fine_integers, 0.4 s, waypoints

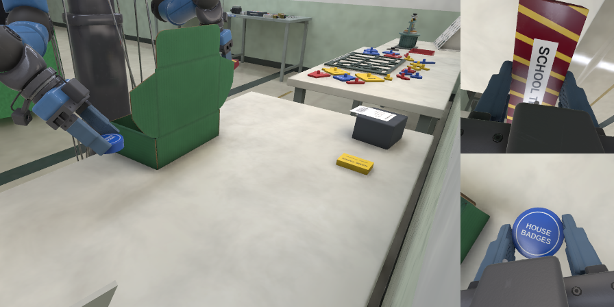R 464 -194 134, 39 56 -73, 83 -56 2, 55. L 231 255 165, -7 29 -95, -94 -33 -3, 53. Base. Camera 1044 -367 408, -68 57 -47, 62 78 4
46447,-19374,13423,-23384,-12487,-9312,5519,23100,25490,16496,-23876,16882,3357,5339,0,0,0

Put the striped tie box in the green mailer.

46579,-19323,13370,-23397,-12484,-9290,4739,25143,11687,14944,-24754,18243,866,4661,9,14,-1
